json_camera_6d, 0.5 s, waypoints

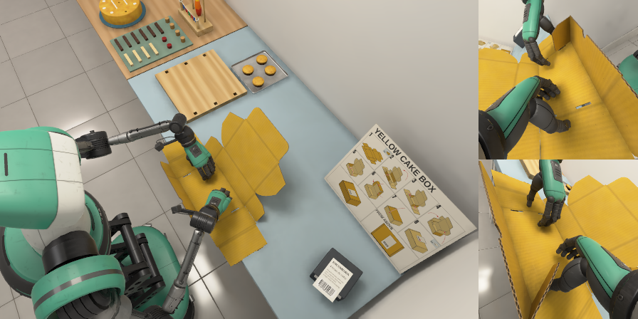R -85 173 1247, 3 40 91, 30 -88 38, 62, tips 17 9 125, 21 86 125, 4 86 125, -13 86 121, -28 88 109. L -158 43 1335, 1 48 88, -65 -66 37, 63, tips 15 -8 125, 20 -86 125, 5 -85 125, -12 -86 122, -27 -88 109. Base. Camera 1965, -1 -48 -88
{"right": {"position": [-0.085, 0.173, 1.247], "rotation": [-0.952, -0.266, 0.152, 0.304, -0.876, 0.375], "gripper": 0.062, "thumb": [0.017, 0.009, 0.125], "index": [0.021, 0.086, 0.125], "middle": [0.004, 0.086, 0.125], "ring": [-0.013, 0.086, 0.121], "little": [-0.028, 0.088, 0.109]}, "left": {"position": [-0.158, 0.043, 1.335], "rotation": [-0.756, 0.578, -0.309, -0.655, -0.660, 0.367], "gripper": 0.063, "thumb": [0.015, -0.008, 0.125], "index": [0.020, -0.086, 0.125], "middle": [0.005, -0.085, 0.125], "ring": [-0.012, -0.086, 0.122], "little": [-0.027, -0.088, 0.109]}, "base": [0.000, 0.000, 0.000]}

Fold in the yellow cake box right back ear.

{"right": {"position": [-0.026, 0.239, 1.201], "rotation": [-0.941, -0.310, 0.134, 0.337, -0.880, 0.335], "gripper": 0.062, "thumb": [0.015, 0.008, 0.124], "index": [0.021, 0.085, 0.125], "middle": [0.004, 0.086, 0.125], "ring": [-0.013, 0.087, 0.121], "little": [-0.027, 0.088, 0.109]}, "left": {"position": [-0.160, 0.049, 1.349], "rotation": [-0.753, 0.572, -0.324, -0.657, -0.677, 0.332], "gripper": 0.065, "thumb": [0.015, -0.007, 0.124], "index": [0.021, -0.087, 0.125], "middle": [0.003, -0.088, 0.128], "ring": [-0.012, -0.086, 0.122], "little": [-0.027, -0.088, 0.109]}, "base": [0.000, 0.000, 0.000]}
